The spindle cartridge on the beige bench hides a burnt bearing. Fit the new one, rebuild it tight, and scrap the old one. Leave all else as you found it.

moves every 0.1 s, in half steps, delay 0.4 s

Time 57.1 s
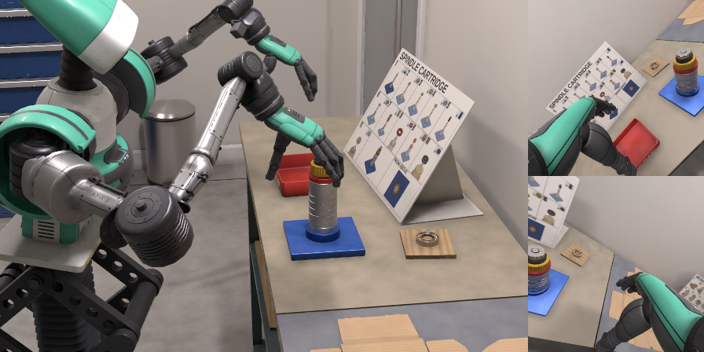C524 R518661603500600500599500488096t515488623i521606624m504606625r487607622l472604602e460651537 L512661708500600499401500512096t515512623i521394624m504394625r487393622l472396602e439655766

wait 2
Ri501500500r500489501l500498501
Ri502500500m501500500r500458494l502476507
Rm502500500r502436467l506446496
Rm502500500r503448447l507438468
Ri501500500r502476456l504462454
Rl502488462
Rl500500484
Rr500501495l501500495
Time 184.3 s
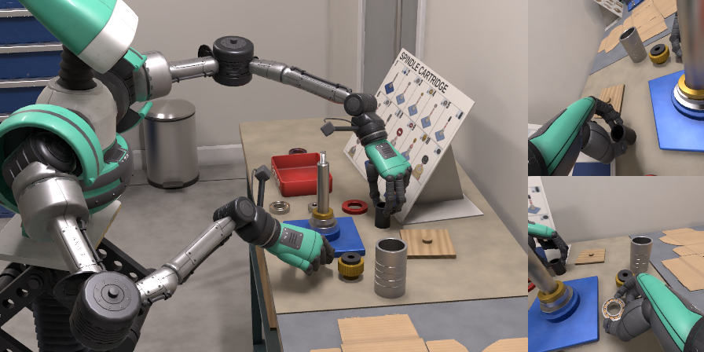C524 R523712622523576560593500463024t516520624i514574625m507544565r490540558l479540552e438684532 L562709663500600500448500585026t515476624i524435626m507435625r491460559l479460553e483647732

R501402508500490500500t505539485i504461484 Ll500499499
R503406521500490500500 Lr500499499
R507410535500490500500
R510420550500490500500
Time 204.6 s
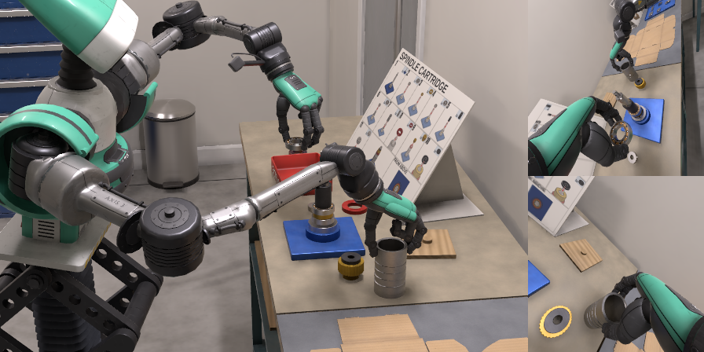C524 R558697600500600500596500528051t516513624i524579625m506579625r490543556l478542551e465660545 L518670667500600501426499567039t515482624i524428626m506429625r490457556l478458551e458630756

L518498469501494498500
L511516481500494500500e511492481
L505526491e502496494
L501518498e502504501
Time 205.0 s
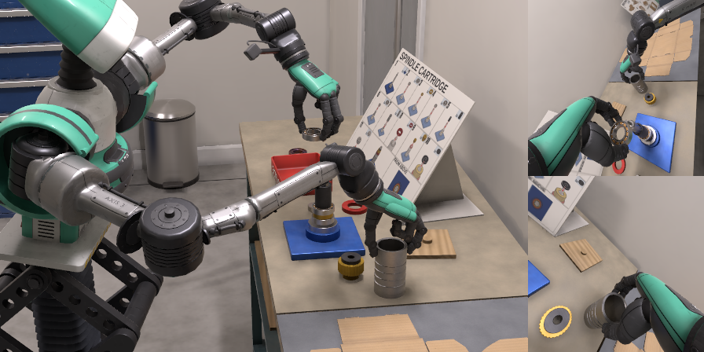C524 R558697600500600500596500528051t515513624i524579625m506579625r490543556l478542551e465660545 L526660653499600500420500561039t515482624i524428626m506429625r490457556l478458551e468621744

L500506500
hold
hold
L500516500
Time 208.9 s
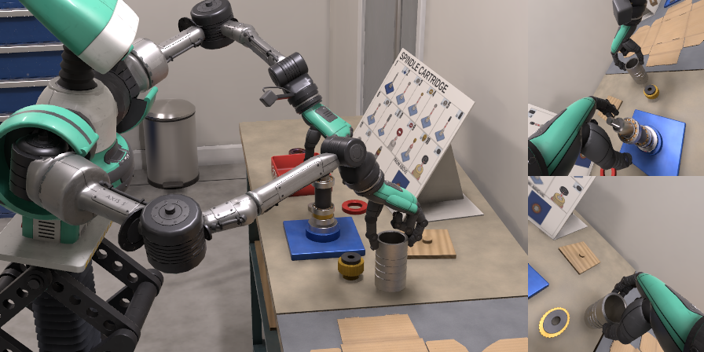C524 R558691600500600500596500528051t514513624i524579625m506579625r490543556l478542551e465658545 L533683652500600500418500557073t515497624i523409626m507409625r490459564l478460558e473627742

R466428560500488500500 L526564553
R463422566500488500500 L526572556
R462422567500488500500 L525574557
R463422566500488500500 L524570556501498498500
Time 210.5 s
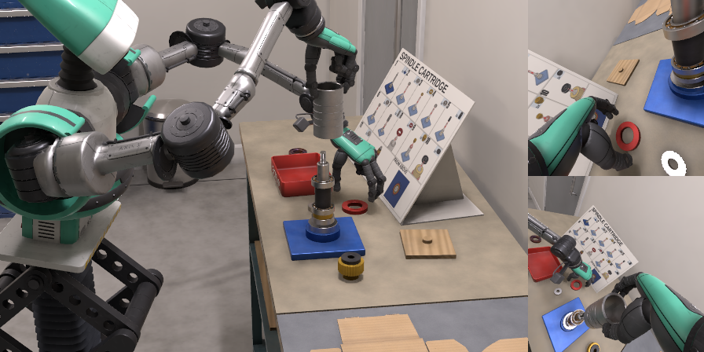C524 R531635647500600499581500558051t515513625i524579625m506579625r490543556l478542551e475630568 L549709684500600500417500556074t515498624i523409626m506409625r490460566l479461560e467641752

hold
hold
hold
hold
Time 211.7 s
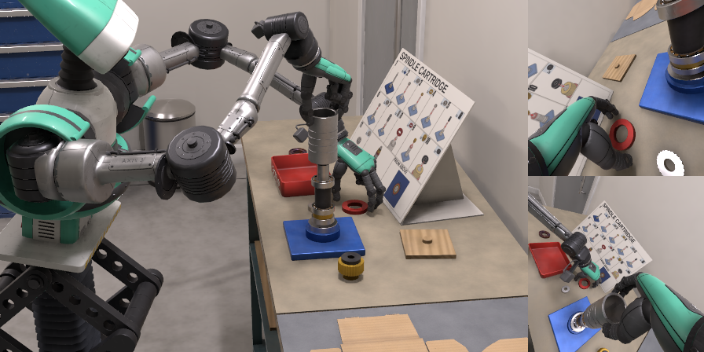C524 R529652650499600500579501561051t515513625i524579625m506579625r490543556l478542551e476639566 L549716684500600500417499556074t515498624i523409626m506409625r490460566l479461560e468641751

R500508500t503522496 Lm500499500
R500500500
hold
hold
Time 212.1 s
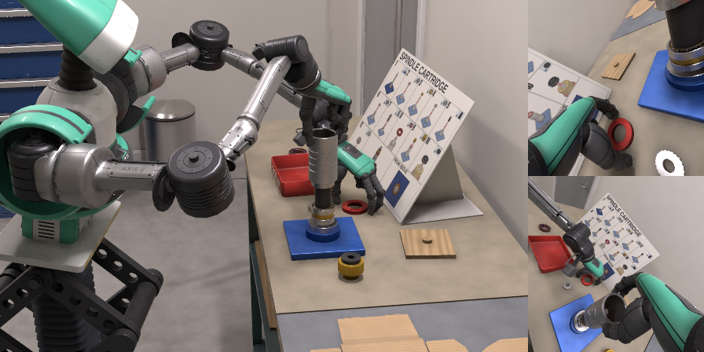C524 R529662650499600500579500561051t515513625i524579625m506579625r490543556l478542551e475644563 L549717684500600500417500556074t515498624i523409626m506409625r490460566l479461560e468642751

R498516499 Lm500498501
R498540499
R498560499
R500566500
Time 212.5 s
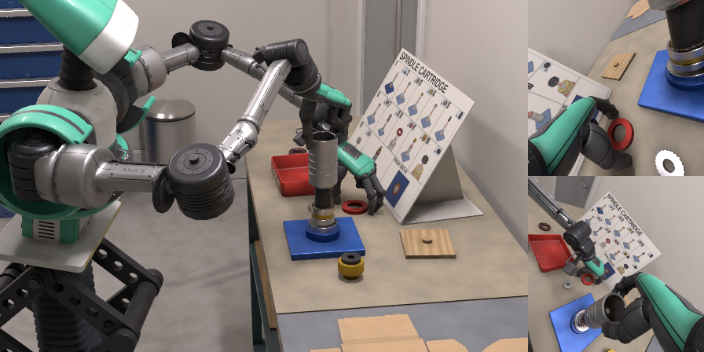C524 R529663650499600500579501561051t516513625i524579625m506579625r490543556l478542551e475645563 L549717684500600500417500556074t515498624i523409626m506409625r490460566l479461560e468642751

R500564500
R500552500
R497538500 Lm499498500
R497524500t500522496
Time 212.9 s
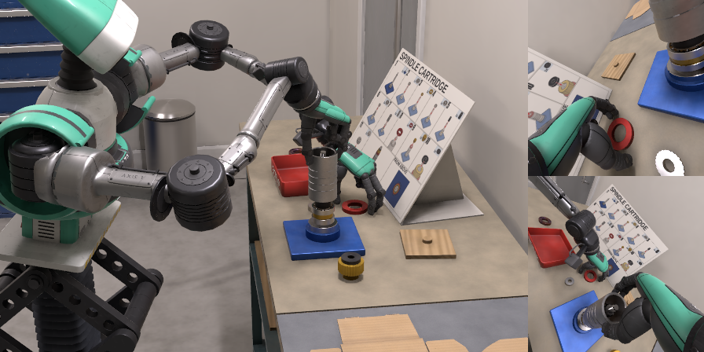C524 R529673650499600500579501561051t516513625i524579625m506579625r490543556l478542551e475649561 L549717684500600500417500556074t515498624i523409626m506409626r490460566l479461560e468642751

R499512502
R500500500
Lm500499500
hold
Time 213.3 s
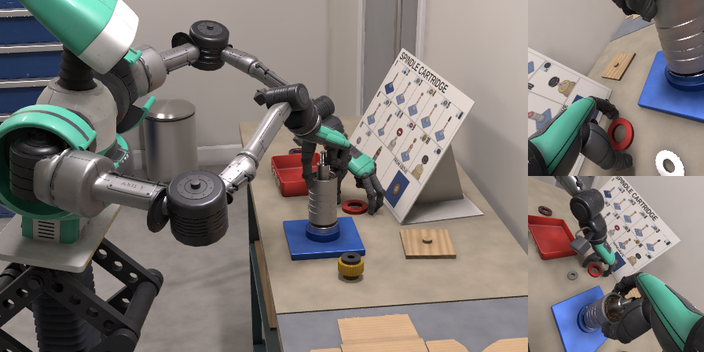C524 R529685650499600500579501561051t516513625i524579625m506579625r490543556l478542551e474655560 L549717684500600500417500556074t515498624i523409626m506409626r490460566l479461560e468642751

R500502500t501516498i499491499m500493498 Lt500498500i500501500m501502500
Rt500505500i500497500m500498500 Lt500492500i500507500m501508500
Rt500499500i500501500m500501500 Lt500488500i500510500m501512500
Rt500499500i500501500m500502500 Lt500489500i500510500m500512500
Rt500499500i500502500m500502500 Lt500489500i500510500m500512500
Rt500498500i500502500m500502500 Lt500501500i500499500m499500500
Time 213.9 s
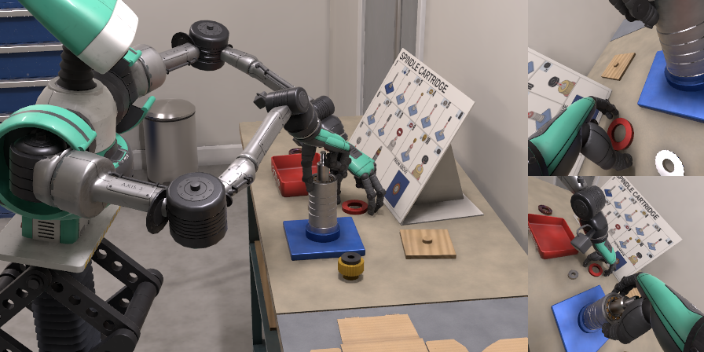C524 R529685650500600500579500561051t515513625i524579625m506579625r490543556l478542551e474656560 L549717684500600500417500556073t515497624i523409626m506408625r490460566l479461560e468642751

Rt500495500i500506500m500505500r500499501l500499501 Lt501494499i500501499m500502499r500500499l500500499
Rt500491500i500510500m500510500r500499502l500499504 Lt501485498i500504499m500505498r500500497l500500497
Rr500498506l500499503 Lt502480497i499508499m500509498l501500497
Rr500499504l501499505 L500500500r500500497
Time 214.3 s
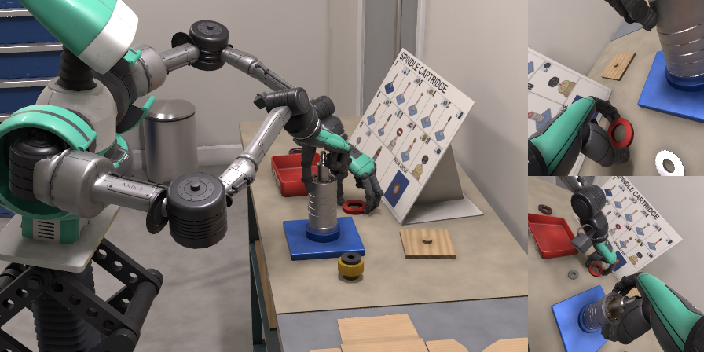C524 R529686650499600500579500561056t515511625i524581625m506581625r490543556l478542551e474656560 L549717684500600500417500556052t515487625i524420626m507420626r490460566l479461560e468642751

Rt500499500r500497504l501499504 Lt501480497i499512499m500512498r500500497l501499497
Rr500498503l501499504
Rr500499503 Lr500500497
Lr500500497l500500498
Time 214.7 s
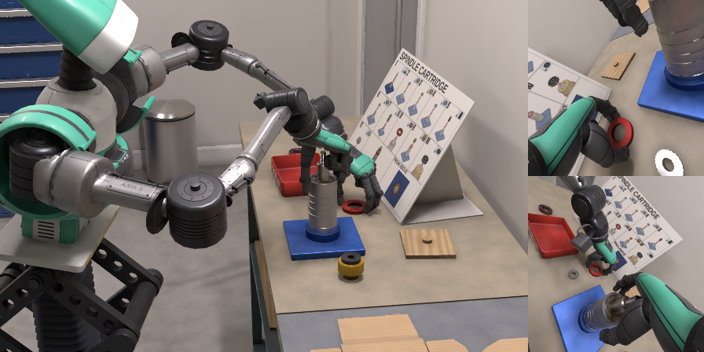C524 R529686650499600500579500561073t515503625i524591626m506590625r490541560l478540554e474656560 L549717684500600500417500556051t515485624i524419625m506419625r490460563l479461557e468642751

Rl500500501
Rr500501501 Li499510499r500499497l500500498
Rr500501501
Rr500501501
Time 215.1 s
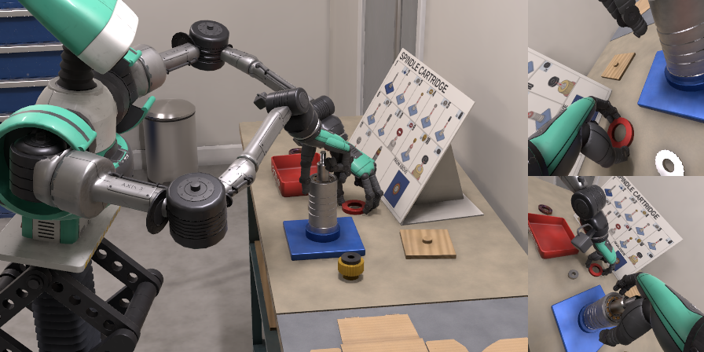C524 R529686650499600500579500561074t515502625i524591625m506591625r490539564l479539559e474656560 L549717684500600500417500556050t515486624i524421625m507420625r491460560l479460554e468642751

Rr500500501 Lr499499499l500499499
R501498498 L500496500
R513490482 L500476500
R525482464 L500450500r500498499l500499499
R535474449 L498424499
R540476440 L497406497
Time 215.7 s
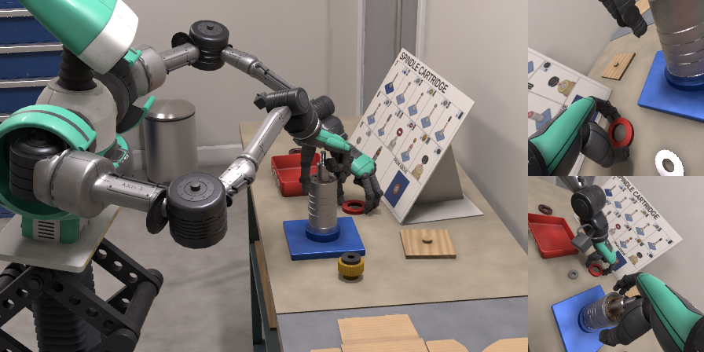C524 R529686650499600500579500561074t515502625i524591625m506591625r490540566l479539560e474656560 L549717684500600500417500556050t515486624i524420625m507420625r490459557l479460552e468642751

R530496442498506499500 L495398493e491468505
R516522446498512499500 L490398487e493466499
R506548440500518500500 L483404470e495466496
R502562432500522500500 L474412453499502502500
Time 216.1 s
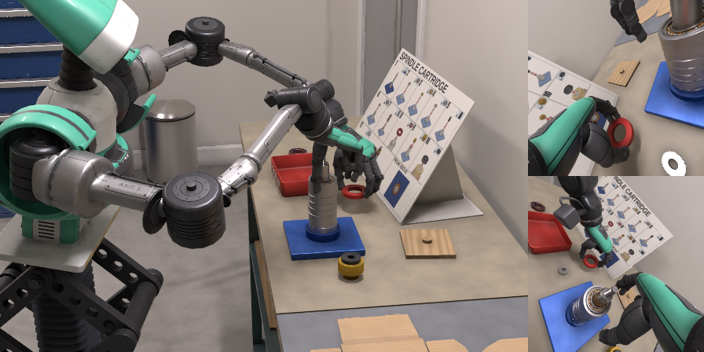C524 R536682641499600500579500561074t515502625i524591625m506591625r490540566l479539560e473655557 L549705684500600500417500556050t515486624i524421625m507420625r490457556l478458551e466640752

R501568428500524500500 L466424438
R502564432500522500500 L458434429
R502550447500516500500 L458438426
R501534464500512500500 L458440426e516462469
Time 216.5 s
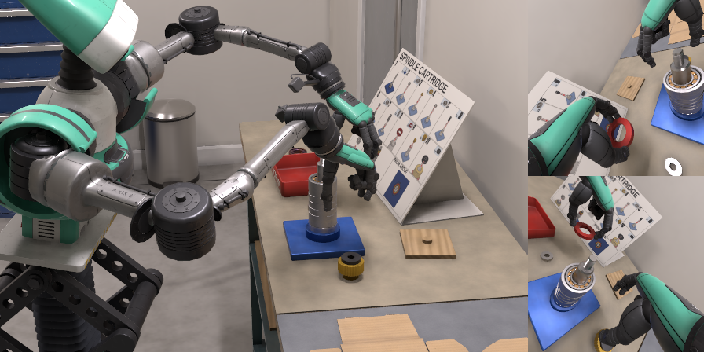C524 R540688628500600500585500553074t515502625i524591625m506591625r490540566l479539560e469656550 L546684680500600500417500556050t515486624i524421625m507420625r490457556l478458550e464633752

R498516483 L458442429e514456465
R499504494 L460446433
L466464443
L475488455
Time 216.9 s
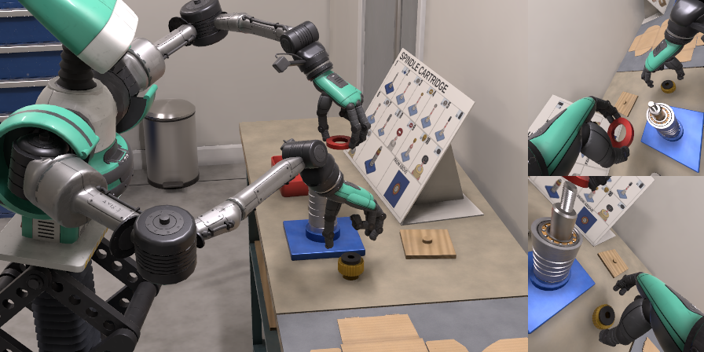C524 R540700615500600500592500540074t515502625i524591625m506591625r490540566l479539560e462661542 L538669664500600500418500557050t515486624i524421625m507420625r490457556l478458550e467627748

L486512473
L493526489
L498520499
hold
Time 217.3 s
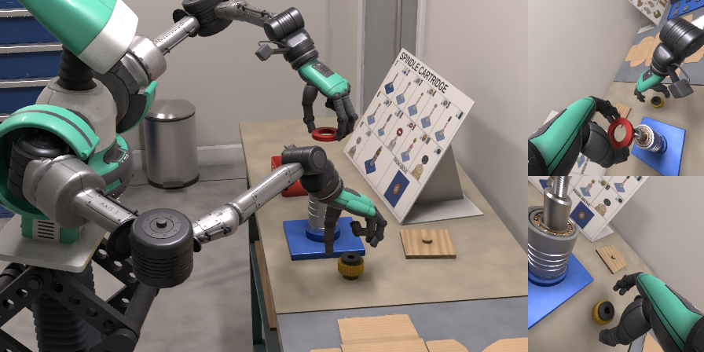C524 R540702614500600500592500539074t515502625i524591625m506591625r490540566l479539560e461662541 L530660650500600500418500557050t515486624i524421625m507420625r490457556l478458550e470619741

L500500500
hold
R500504500t500501500i500497500m500497500 L500502500
R501524498t500503500i500496500m500496500 L500516500
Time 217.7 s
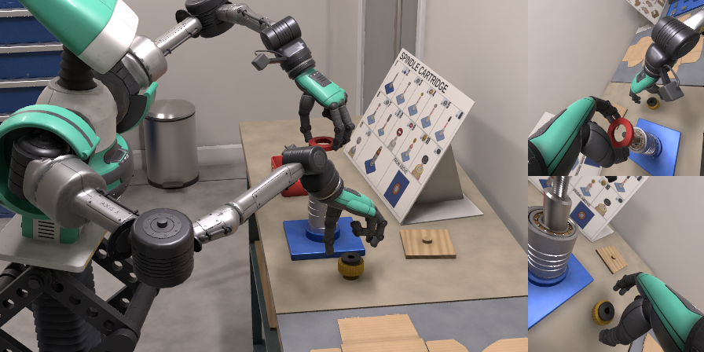C524 R540702614500600500592500539074t515502625i524591625m506591625r490540566l479539560e461662541 L529664648500600500418500557050t515486624i524421625m507420625r490457556l478458550e472619739

R501544498 L499532502
R500550497t500499500i500499500m501500500 L500548500e503510503
R500544500t500505500i500497500m500497500r500500499l500500499 L500556500e503510503
R500526500t500501500i500499500m501500500r499500500l501500500 L500550500
Rt500504500i500498500m500497500l501500500 L500540500
